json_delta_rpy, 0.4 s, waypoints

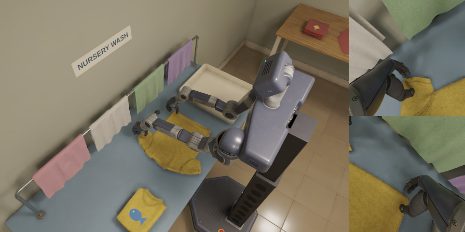R 604 -145 839, -17 0 -99, 99 -1 -17, 39, tips 15 20 124, 24 74 125, 6 74 125, -10 40 66, -21 39 59. L 661 129 841, -9 -1 -100, -99 -7 9, 39, tips 15 -20 124, 24 -74 126, 6 -74 125, -10 -40 66, -21 -39 59. Base. Camera -16 781 2218, 34 -51 -79, -82 -58 3

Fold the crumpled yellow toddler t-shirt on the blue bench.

{"right": {"position": {"x": 3.3, "y": 2.3, "z": -22.0}, "rotation": {"roll": -0.1, "pitch": 0.1, "yaw": 0.0}, "thumb": {"thumb_x": 0.1, "thumb_y": -0.2, "thumb_z": 0.0}, "index": {"index_x": 0.0, "index_y": -0.3, "index_z": -0.1}, "middle": {"middle_x": 0.0, "middle_y": 0.1, "middle_z": 0.0}, "ring": {"ring_x": 0.0, "ring_y": -0.1, "ring_z": 0.0}, "little": {"little_x": 0.5, "little_y": 0.3, "little_z": -0.2}}, "left": {"position": {"x": 2.8, "y": -0.5, "z": -22.0}, "rotation": {"roll": 0.0, "pitch": 0.9, "yaw": 3.2}, "thumb": {"thumb_x": 0.1, "thumb_y": 0.2, "thumb_z": 0.0}, "ring": {"ring_x": -0.1, "ring_y": 0.0, "ring_z": 0.1}, "little": {"little_x": 0.3, "little_y": 0.0, "little_z": -0.1}}, "base": {"forward": 0.2, "left": 0.4, "turn_left": -0.1}}
